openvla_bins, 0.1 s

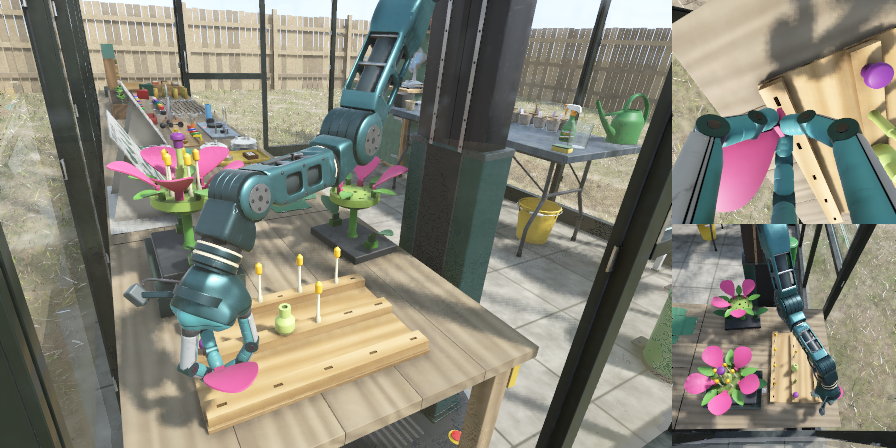R -164 198 567, -5 91 41, 43 -35 83, 7, tips 0 -15 151, 4 2 147, -13 7 151. Base. Camera 509, 4 -91 -41

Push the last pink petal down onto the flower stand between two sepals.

131 117 138 127 128 127 0 128 128 128 128 128 128 129 128 128 128 128 128
